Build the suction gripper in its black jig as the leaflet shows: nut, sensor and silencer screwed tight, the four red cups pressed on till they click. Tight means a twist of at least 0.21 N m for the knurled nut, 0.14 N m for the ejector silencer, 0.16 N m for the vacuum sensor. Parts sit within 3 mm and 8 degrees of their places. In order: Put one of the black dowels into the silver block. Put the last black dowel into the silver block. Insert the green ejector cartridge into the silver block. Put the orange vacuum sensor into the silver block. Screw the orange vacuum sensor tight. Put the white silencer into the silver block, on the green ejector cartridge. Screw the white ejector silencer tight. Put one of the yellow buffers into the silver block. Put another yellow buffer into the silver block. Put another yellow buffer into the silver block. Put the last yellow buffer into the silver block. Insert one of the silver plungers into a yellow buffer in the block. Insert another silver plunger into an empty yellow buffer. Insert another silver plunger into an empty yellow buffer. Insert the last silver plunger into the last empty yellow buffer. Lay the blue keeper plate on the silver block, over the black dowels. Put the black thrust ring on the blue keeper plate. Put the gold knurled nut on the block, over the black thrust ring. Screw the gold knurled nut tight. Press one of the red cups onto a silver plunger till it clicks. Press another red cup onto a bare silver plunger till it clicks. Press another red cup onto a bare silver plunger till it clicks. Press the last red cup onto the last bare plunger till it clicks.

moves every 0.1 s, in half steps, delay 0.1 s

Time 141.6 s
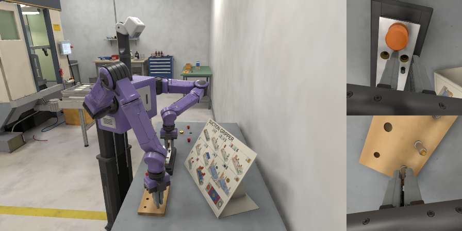C520 R485660436500600500583500556009e449531455 L493655540500600500600500490022e544578603

R500478500 L502472502500500500540e501486508
R500456500 L511448506500504500540e504472524
R500434502e481478509 L524432515500508500540e500462542
R501408506500498500500e449444524 L549430527500518500518e499462571
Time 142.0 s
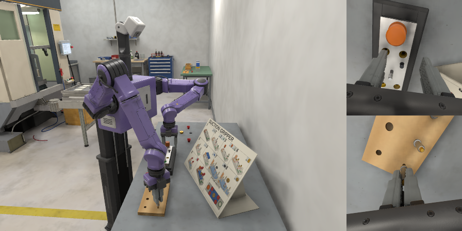C520 R485654436500600500583500556009e446527456 L495648541500600500599500488067e545574606

R499394518500494500500e440436531 L574440537500526500500e493472598
R498394539500484500500 L597462550500534500500e483494616
R500406565500476502500 L610480558500538500500e474504625
R499432589500466502500 L619494563500540500500e465512617
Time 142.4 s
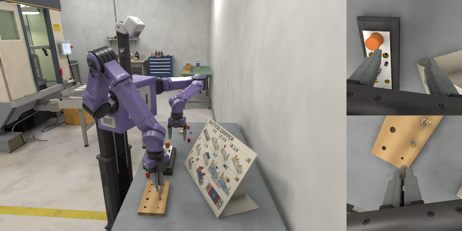C520 R484636442501600500578500562009e435516463 L510639548500600499595500470076e542571625

R500458609500458502500 L623500562500542500500e461516605
R500482619502454502500 L623502562502542500500
R500492621502452500500 L623502562502542500500
R498498622502452500500 L621504563502542498500
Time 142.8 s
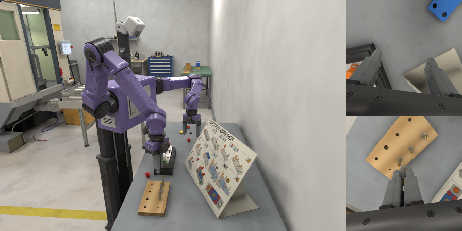C520 R485630461500600500560500580009e432510471 L532639559499600500585501447076e535573642

R498500622502452500500 L621508563500542498500
R498500624500452500500 L614520560500540498500
R500500623502452500500 L607536555500538500500
R500500623502452500500 L585562544500530498500
